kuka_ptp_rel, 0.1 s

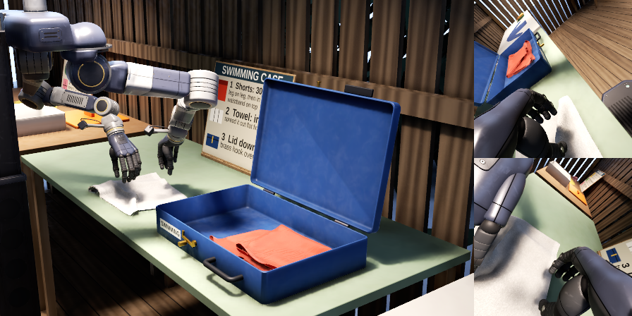R joints 14 76 -115 76 -79 25 152, 455 82 100, 1 6 -100, 17 98 6, 46, tips 15 16 124, 21 77 126, 4 77 125, -13 78 122, -27 80 109. L joints 71 56 -120 115 70 -52 -42, 290 90 102, 0 2 -100, -2 100 2, 46, tips 15 -16 125, 21 -78 125, 4 -78 125, -13 -77 122, -28 -80 109. Torso joints 699. Base. Camera -512 -1679 716, 56 78 -28, 81 -59 -1

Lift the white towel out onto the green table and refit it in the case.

R: PTP_REL {A1 2.86, A2 -1.74, A3 0.12, A4 0.69, A5 -0.50, A6 0.36, A7 -2.88}
R: GRIP(46.3)
L: PTP_REL {A1 -2.35, A2 -2.17, A3 -0.32, A4 -0.93, A5 -3.56, A6 0.13, A7 2.80}
